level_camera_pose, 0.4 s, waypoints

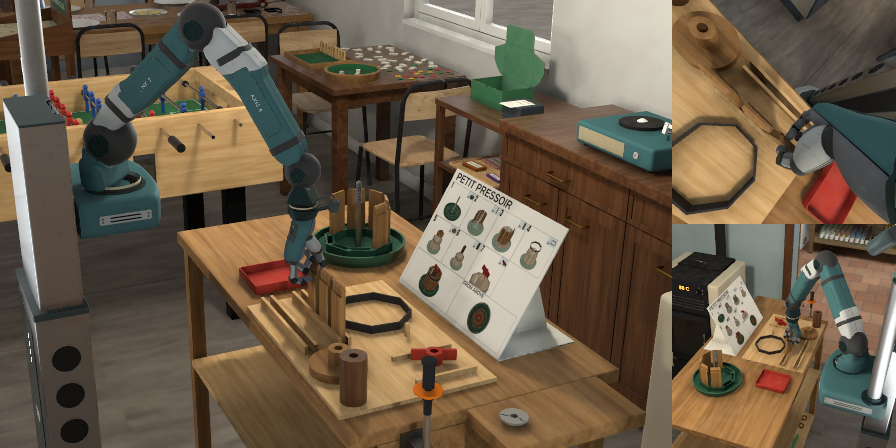R -32 910 2013, 54 80 27, -72 60 -35, 0, tips 16 49 116, 16 74 108, 5 40 63. Base. Camera 1882, 0 37 93, 100 0 0
R492728753554580527428560465000t500500500i500500500m500500500 B500500500

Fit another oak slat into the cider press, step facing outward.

R492723753554580527428560465000t502512494i500499500m500499501
